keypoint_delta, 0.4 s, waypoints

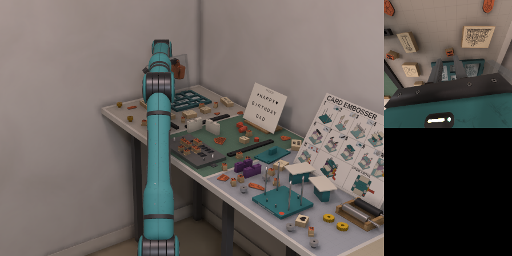R -131 1030 2640, 1 100 0, -68 1 73, 27. Camera 1904, 0 41 91, 100 0 0

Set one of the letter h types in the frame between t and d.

R498550504499501501499501501
